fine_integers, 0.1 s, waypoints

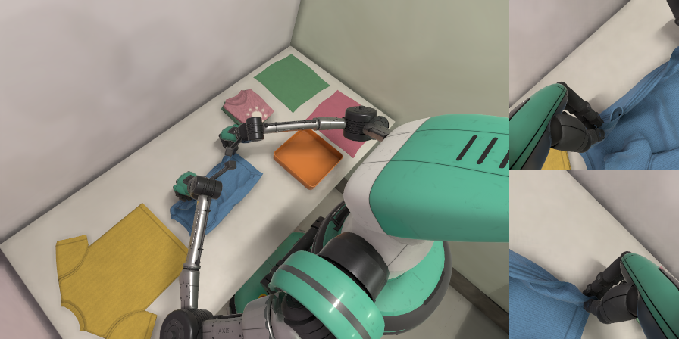R 538 -72 37, -11 -2 -99, 99 7 -11, 0, tips 14 37 125, 23 48 125, 5 49 126, -13 47 121, -27 49 109. L 479 142 81, -11 0 -99, -99 1 11, 0, tips 14 -38 125, 21 -52 126, 5 -51 125, -13 -46 122, -28 -49 109. Base. Camera 140 344 992, 26 -39 -88, -71 -69 10
53803,-7168,3715,-20995,-22445,1387,0,1422,3680,12492,2291,4795,12494,497,4903,12588,-1256,4711,12133,-2715,4859,10876,47862,14156,8108,21597,-21717,-1158,0,1430,-3801,12511,2074,-5212,12614,452,-5108,12501,-1261,-4649,12181,-2786,-4865,10912,0,0,0

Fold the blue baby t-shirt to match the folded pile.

53212,-7147,3420,-20916,-22361,1503,22,1735,5943,11638,1972,3648,12006,501,4222,12217,-1256,4704,12133,-2702,4846,10870,45583,14089,6409,21698,-21838,-965,0,1761,-6242,11536,1960,-3771,12009,480,-4546,12220,-1261,-4643,12182,-2779,-4862,10912,11,21,3
